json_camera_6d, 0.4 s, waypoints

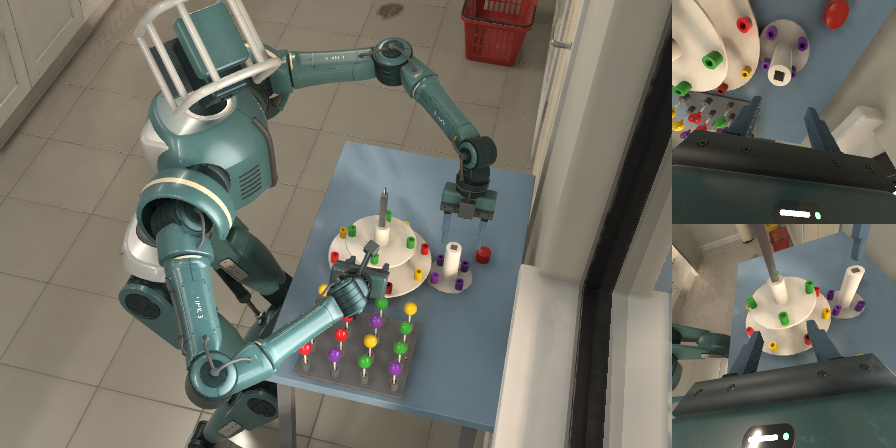R 69 87 1907, 23 -25 94, 96 21 -18, 61. L 270 33 1952, -9 85 52, 97 20 -17, 61. Base. Camera 1577, 2 -69 -72
{"right": {"position": [0.069, 0.087, 1.907], "rotation": [0.156, -0.945, -0.288, 0.960, 0.213, -0.181], "gripper": 0.061}, "left": {"position": [0.270, 0.033, 1.952], "rotation": [0.242, -0.484, 0.841, 0.966, 0.197, -0.165], "gripper": 0.061}, "base": [0.000, 0.000, 0.000]}

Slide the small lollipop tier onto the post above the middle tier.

{"right": {"position": [0.069, 0.087, 1.907], "rotation": [0.156, -0.945, -0.288, 0.960, 0.213, -0.181], "gripper": 0.061}, "left": {"position": [0.262, 0.026, 1.966], "rotation": [0.209, -0.234, 0.950, 0.967, 0.196, -0.165], "gripper": 0.061}, "base": [0.000, 0.000, 0.000]}
